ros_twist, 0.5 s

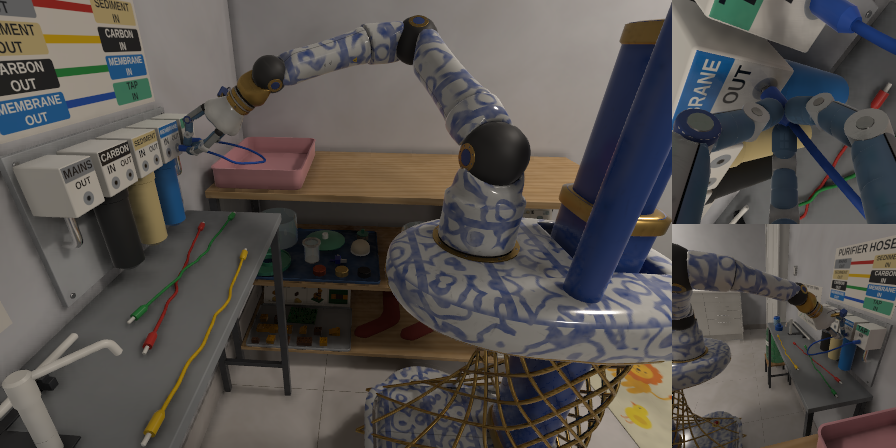R 681 -183 1012, 79 0 -62, -61 -2 -79, 6, tips 0 -9 145, 9 4 145, -12 7 147. Base. Camera 297 602 1226, 5 -89 -46, -100 -6 1

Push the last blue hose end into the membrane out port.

twist: {linear: {x: 0.002, y: -0.001, z: 0.005}, angular: {x: 0.00, y: 0.00, z: 0.00}}
gripper: {position: 0.000}
thumb: {thumb_x: 0.000, thumb_y: 0.000, thumb_z: 0.000}
index: {index_x: 0.000, index_y: 0.000, index_z: 0.000}
middle: {middle_x: 0.000, middle_y: 0.000, middle_z: 0.000}
cmd_vel: {linear: {x: 0.000, y: 0.000}, angular: {z: 0.000}}
